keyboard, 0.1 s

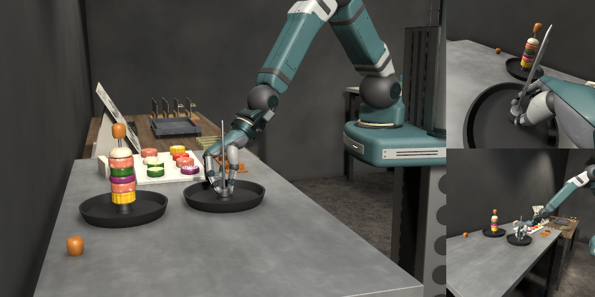R -8 321 1059, 5 91 -42, -99 0 -12, 4, tips 3 32 125, 28 58 125, 7 44 70. Base. Camera 1200, -1 21 98, 100 3 0

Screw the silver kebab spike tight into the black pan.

> x4 thumb 1 0 0 index -1 0 0
